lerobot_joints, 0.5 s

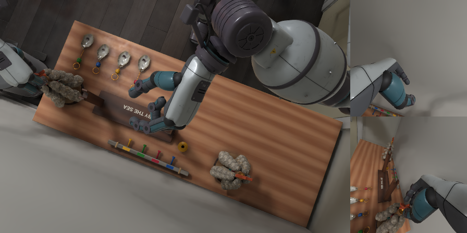R joints 120 71 -112 92 118 -51 -42, 702 -438 290, -1 0 -100, 62 78 -1, 19, tips 21 39 153, 34 79 154, 9 78 154. L joints 86 27 -51 121 35 -86 114, 696 -87 549, 33 -74 -59, -92 -40 -1, 20, tips 22 -30 154, 23 -87 155, 9 -54 93. Torso joints 523. Base. Camera 729 10 1166, -7 -3 -100, -36 93 0
{"right_j1.pos": 119.7, "right_j2.pos": 70.9, "right_j3.pos": -111.8, "right_j4.pos": 91.5, "right_j5.pos": 118.2, "right_j6.pos": -51.2, "right_j7.pos": -42.3, "right_grip.pos": 16, "right_thumb_x.pos": 21.3, "right_thumb_y.pos": 38.8, "right_thumb_z.pos": 153.1, "right_index_x.pos": 33.7, "right_index_y.pos": 78.6, "right_index_z.pos": 154.3, "right_middle_x.pos": 9.4, "right_middle_y.pos": 77.5, "right_middle_z.pos": 154.5, "left_j1.pos": 85.7, "left_j2.pos": 27.5, "left_j3.pos": -51.3, "left_j4.pos": 121.5, "left_j5.pos": 35.0, "left_j6.pos": -85.9, "left_j7.pos": 114.1, "left_grip.pos": 17, "left_thumb_x.pos": 21.7, "left_thumb_y.pos": -29.7, "left_thumb_z.pos": 153.5, "left_index_x.pos": 22.7, "left_index_y.pos": -86.8, "left_index_z.pos": 154.7, "left_middle_x.pos": 8.7, "left_middle_y.pos": -54.2, "left_middle_z.pos": 92.9, "t1.pos": 522.5, "forward.pos": 0.0, "left.pos": 0.0, "turn_left.pos": 0.0}

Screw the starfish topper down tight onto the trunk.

{"right_j1.pos": 118.8, "right_j2.pos": 70.9, "right_j3.pos": -111.9, "right_j4.pos": 91.7, "right_j5.pos": 117.5, "right_j6.pos": -49.9, "right_j7.pos": -41.3, "right_grip.pos": 2, "right_thumb_x.pos": 21.4, "right_thumb_y.pos": 47.0, "right_thumb_z.pos": 153.4, "right_index_x.pos": 33.7, "right_index_y.pos": 70.6, "right_index_z.pos": 154.3, "right_middle_x.pos": 9.4, "right_middle_y.pos": 67.7, "right_middle_z.pos": 154.5, "left_j1.pos": 85.7, "left_j2.pos": 27.5, "left_j3.pos": -51.3, "left_j4.pos": 121.5, "left_j5.pos": 35.0, "left_j6.pos": -85.9, "left_j7.pos": 114.1, "left_grip.pos": 17, "left_thumb_x.pos": 21.8, "left_thumb_y.pos": -29.8, "left_thumb_z.pos": 153.5, "left_index_x.pos": 22.6, "left_index_y.pos": -86.0, "left_index_z.pos": 154.6, "left_middle_x.pos": 8.6, "left_middle_y.pos": -54.3, "left_middle_z.pos": 93.1, "t1.pos": 522.7, "forward.pos": 0.0, "left.pos": 0.1, "turn_left.pos": 0.0}
